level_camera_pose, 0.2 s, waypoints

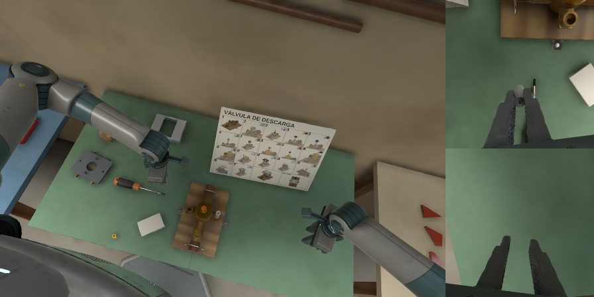R 378 889 133, 0 100 0, 48 0 88, 31. L -126 932 335, -1 100 0, -6 0 -100, 14. Base. Camera 1037, 9 89 45, 100 -10 0
R594722283500600500548500588031 L469733334499600500494500400014 B500500500

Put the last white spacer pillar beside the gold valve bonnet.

R594722283501600500548500588031 L481730321500600500494500400000
